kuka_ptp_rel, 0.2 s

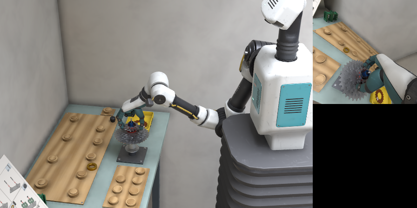R joints 12 10 115 1 -89 14, 476 -295 143, 1 -1 -100, 98 -21 1, 60, tips 17 9 125, 21 84 125, 4 83 126, -10 40 66, -22 39 59. Torso joints 366. Base. Camera 495 1291 1208, -6 -85 -52, -100 7 0

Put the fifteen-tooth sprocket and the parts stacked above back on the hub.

PTP_REL {A1 0.14, A2 0.01, A3 -0.18, A4 0.02, A5 0.04, A6 -0.02}
GRIP(45.3)
